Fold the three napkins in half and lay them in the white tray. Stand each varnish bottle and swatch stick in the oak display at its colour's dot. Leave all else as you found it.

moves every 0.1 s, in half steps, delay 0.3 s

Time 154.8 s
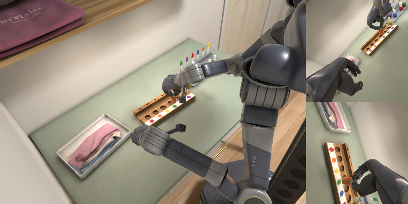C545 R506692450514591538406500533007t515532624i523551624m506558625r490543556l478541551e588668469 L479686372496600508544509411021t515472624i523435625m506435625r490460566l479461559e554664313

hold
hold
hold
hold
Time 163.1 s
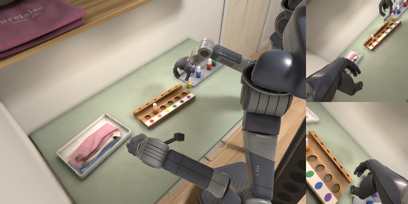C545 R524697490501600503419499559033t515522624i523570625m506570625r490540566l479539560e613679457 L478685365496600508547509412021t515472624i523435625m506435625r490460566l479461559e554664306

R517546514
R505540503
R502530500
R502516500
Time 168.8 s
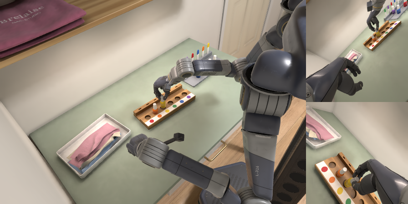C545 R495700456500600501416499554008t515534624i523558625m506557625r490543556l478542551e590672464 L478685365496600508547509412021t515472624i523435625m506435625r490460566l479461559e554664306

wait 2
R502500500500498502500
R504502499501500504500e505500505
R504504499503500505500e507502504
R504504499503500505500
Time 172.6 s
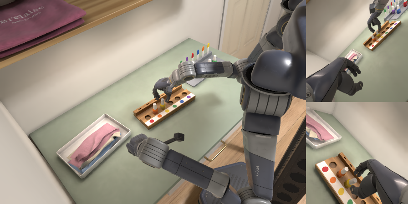C545 R496701455496600503416495554033t515523624i524571625m506571625r490540566l479540559e592673464 L478685365496600508547509412021t515472624i523435625m506435625r490460566l479461559e554664306

R502488500
hold
hold
hold
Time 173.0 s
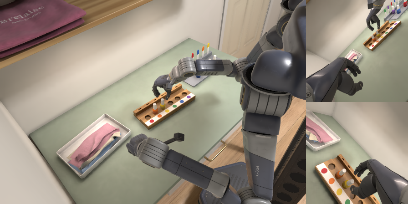C545 R496697455496600503416495554033t515523624i524571625m506571625r490540566l478539560e591672464 L478685365496600508547509412021t515472624i523435625m506435625r490460566l479461559e554664306

hold
hold
R504500501
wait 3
R510498510
R520496521500502500500
R530496533500504500500
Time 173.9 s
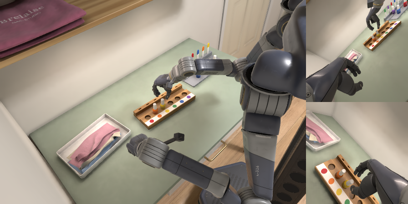C545 R496696455496600503416495554033t515523624i524571625m506571625r490540566l478539560e591672464 L478685365496600508547509412021t515472624i523435625m506435625r490460566l479461559e554664306

R538496541500506500500
R546494551498506500500
R553494560498506498500
R556494563500508498500
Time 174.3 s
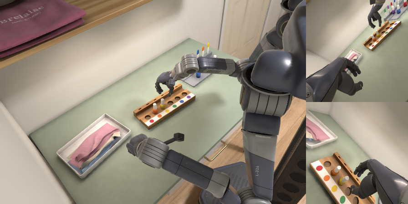C545 R500696461496600503417495555033t515523624i524571625m506571625r490540566l478539560e595674464 L478685365496600508547509412021t515472624i523435625m506435625r490460566l479461559e554664306

R556494563500508500500
R556494563498506500500e539508490
R556494563498508498500
R554496563500508498500
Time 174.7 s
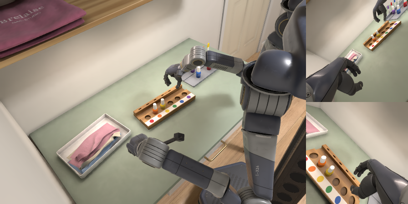C545 R511695474497600502420496560033t515523624i524571625m506571625r490540566l478539560e604677462 L478685365496600508547509412021t515472624i523435625m506435625r490460566l479461559e554664306

R554498563500506498500
R556500563500508498500
R556502563500508500500
R556504563498508500500
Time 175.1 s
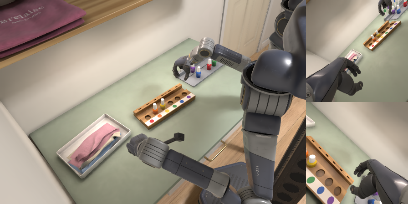C545 R523694488498600501423498564033t515523624i524571625m506571625r490540566l478539560e612679458 L478685365496600508547509412021t515472624i523435625m506435625r490460566l479461559e554664306

R556502563498508498500
R554502563500506498500
R554504563500506500500
R555510561500508500500
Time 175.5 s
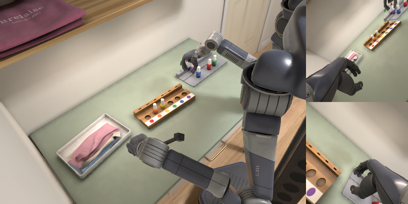C545 R535694502499600500427499569033t515523624i524571625m506571625r490540566l478539560e617680454 L478685365496600508547509412021t515472624i523435625m506435625r490460566l479461559e554664306

R550518555500508498500
R533534538
R515546515500502500500
R505544503
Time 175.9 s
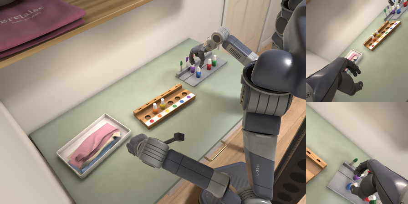C545 R547696516499600500431499572033t515523624i524571625m506571625r490540566l478539560e618680453 L478685365496600508547509412021t515472624i523435625m506435625r490460566l479461559e554664306

R502530500
R502514498
R502504498
hold
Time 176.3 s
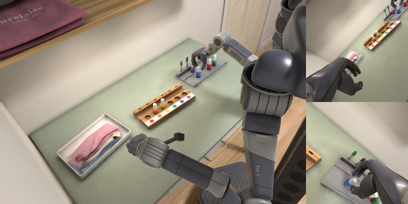C545 R550705519500600500432500573033t515523624i524571625m506571625r490540566l478539560e619681449 L478685365496600507547509412021t515472624i523435625m506435625r490460566l479461559e554664306

hold
R500498498t500505500i500495500m500495500
R501498496
Rt500505500i500495500m500495500
R503500497t500504500i500495500m500495500
R502500498t500504500i500495500m500495500
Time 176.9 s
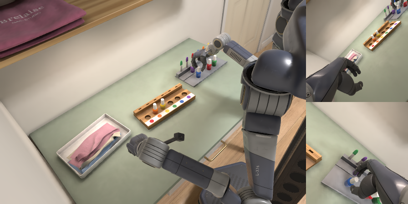C545 R550706519500600500432500573031t515524624i524569625m506570625r490540566l478539560e619681448 L478685365496600507547509412021t515472624i523435625m506435625r490460566l479461559e554664306

Rt500504500i500495500m500495500
Rt500504500i500495500m500495500
Rt500504500i500495500m500495500
Rt500500499i500494500m500494500
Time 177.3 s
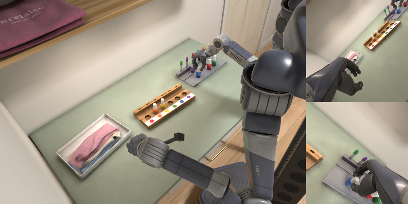C545 R550706518500600500432500573018t515530624i524562625m506563626r490540566l478539560e619681448 L478685365496600507547509412021t515472624i523435625m506435625r490460566l479461559e554664306

Rt500505499i500498499m500498499
Rt501512496i499496498m500496497r500500497l501501498
Rt502520494i498495497m499495496
Ri498493497m499493496r500500497l501501497
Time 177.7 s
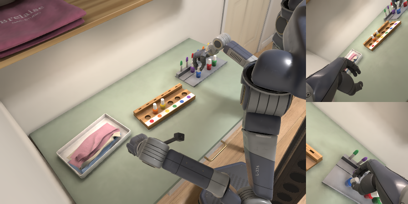C545 R550706518500600500432500573011t515532625i524557626m506558626r490540566l478539560e619681448 L478685365496600507547509412021t515472624i523435625m506435625r490460566l479461559e554664306

Ri498491497m499492497r500500497
Rr500500497l500500498
Rt501515495m500491496r500500497l500500498
R502498500r500500497l500500498
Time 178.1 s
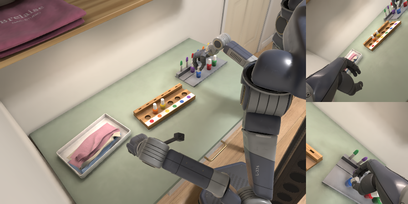C545 R550706518500600500432500573008t515535624i523558625m506558625r490540563l479540557e619681448 L478685365496600507547509412021t515472624i523435625m506435625r490460566l479461559e554664306

R502490498
R501478496m500492496r500501497l500501498
R500466492
R497458487
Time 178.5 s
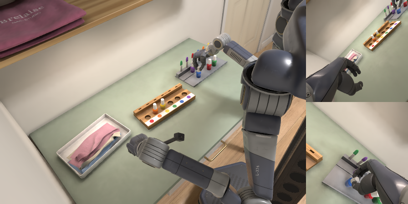C545 R550706518500600500432500573008t515535624i523558626m506558625r490540560l479540554e619681448 L478685365496600507547509412021t515472624i523435625m506435625r490460566l479461559e554664306

R487462473500498500500r499501499l500501498
R476470458500496500500
R466484450500494500500
R462494447500494502500r500501499
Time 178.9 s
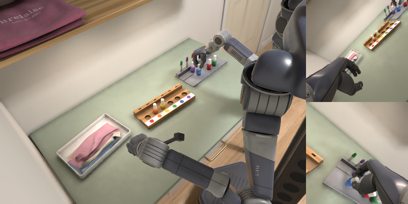C545 R549700517500600500432500573008t515535624i523558626m506558625r490541557l478541552e619681450 L478685365496600507547509412021t515472624i523435625m506435625r490460566l479461559e554664306

R463498443500494502500
R463498443502494502500
R463498445502492502500
R463500445500492500500
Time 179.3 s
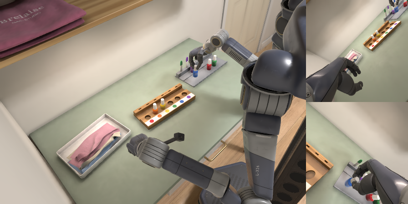C545 R542696506499600500429499571008t515535624i523558626m506558625r490542556l478542551e618681450 L478685365496600507547509412021t515472624i523435625m506435625r490460566l479461559e554664306

R463500445500494500500
R463498445500494502500e494498517
R465498445500494502500e492496521
R464500447500494502500
